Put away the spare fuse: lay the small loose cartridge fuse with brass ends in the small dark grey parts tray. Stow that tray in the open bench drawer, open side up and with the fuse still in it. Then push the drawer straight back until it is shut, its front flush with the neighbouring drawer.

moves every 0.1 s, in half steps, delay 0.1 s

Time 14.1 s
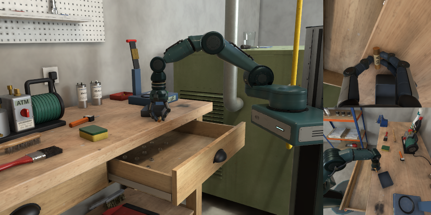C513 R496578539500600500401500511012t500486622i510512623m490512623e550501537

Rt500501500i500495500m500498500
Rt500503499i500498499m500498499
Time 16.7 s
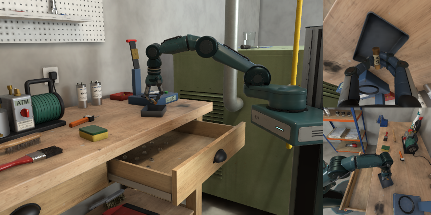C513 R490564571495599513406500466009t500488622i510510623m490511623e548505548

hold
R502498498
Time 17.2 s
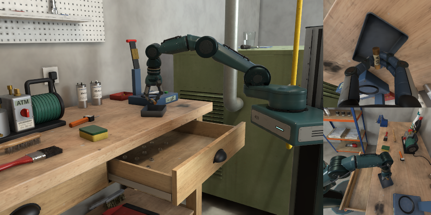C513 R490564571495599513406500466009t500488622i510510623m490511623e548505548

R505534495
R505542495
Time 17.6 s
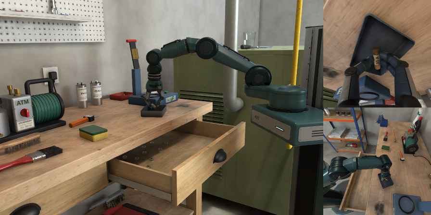C513 R490572570495599513406500466009t500488622i510510623m490511623e548506549

R502518498t500506498i500495499
R504510497t500502499i500498499m500498499
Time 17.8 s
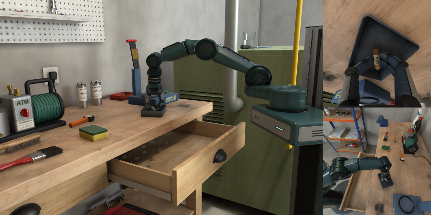C513 R490574570495599513406500466009t500488622i510510623m490511623e548507549

R504504499t500499500i500501500m500501500
Rt500498500i500502500m500502500
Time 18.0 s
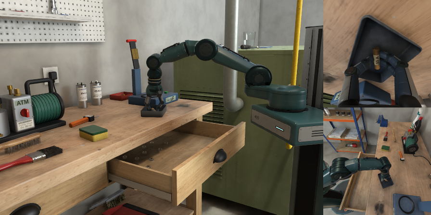C513 R490576570495599513406500466009t500487622i510510623m490511623e548508549

Rt500497500i500504500m500504500
Rt500496500i500505500m500504500
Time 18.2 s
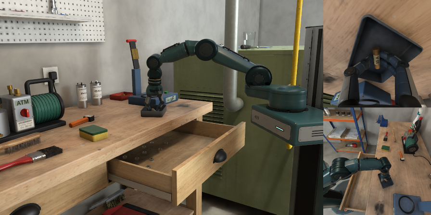C513 R490576570495599513406500466012t500486622i510512623m490512623e548508549

Rt500495500i500506500m500506500
Ri500505500m500505500
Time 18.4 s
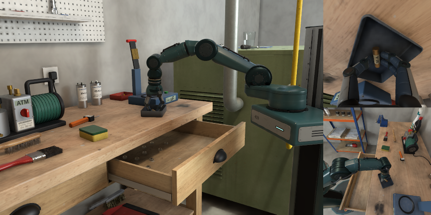C513 R490576570495599513406500466017t500483622i510515623m490515623e548508549

hold
Ri500502500
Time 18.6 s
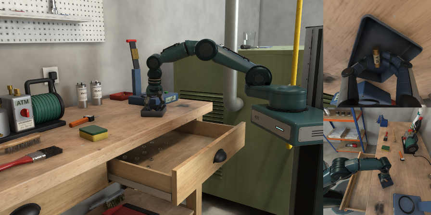C513 R490576570495599513406500466023t500481622i510518623m490518623e548508549

R502490498500502500500
R502478498498506500500
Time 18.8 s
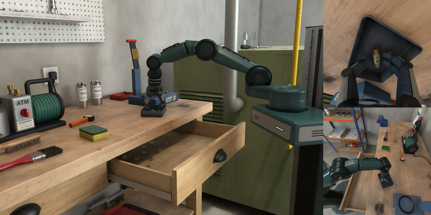C513 R490576570495599513406500467024t500480622i510519623m490519623e548508549

R502472500496514501500
R502476500494524499500t500499500i500501500m500501500
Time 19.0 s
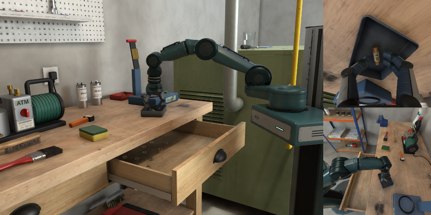C513 R490573570496599512405500470024t500480622i510519623m490519623e548507549

R502478498492532499500t500491500i500509500m500509500
R502480498492534499500t500482500i500517500m500517500
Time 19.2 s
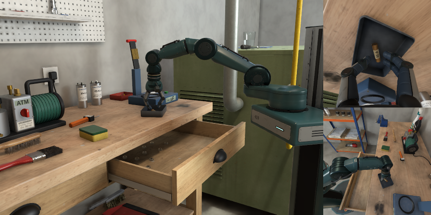C513 R490571570497599511403499477025t500480622i510519623m490519623e547507549

R502478500492534499500t500476500i500524500m500524500
R502480500492534499500t500475500i500528500m500528500
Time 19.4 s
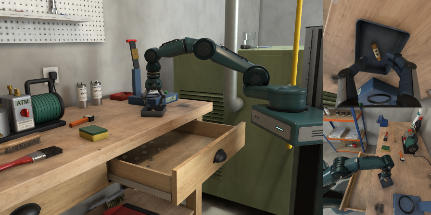C513 R490569570499600507400499492045t500469623i510529623m490529623e546507549

R502480500490534500500t500471500i500529500m500529500
R502480500492532499500t500481500i500518500m500518500
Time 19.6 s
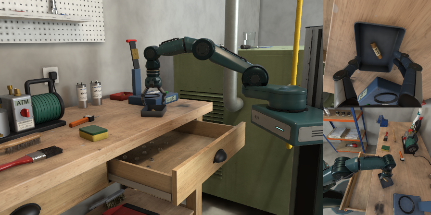C513 R490567570499600504400499505077t500454623i510546624m490546624e545507550

R502486500494522499500i500512499m500512499
Rt500495498
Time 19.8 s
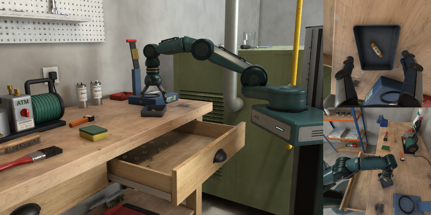C513 R490565570500600501401500514103t500441624i510558624m490558624e544507550

Rt500497499
hold
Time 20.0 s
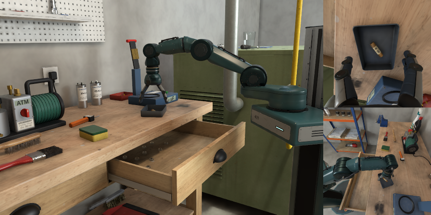C513 R490565570500600500402500518106t500438623i510562623m490562623e544508550

hold
R502508500
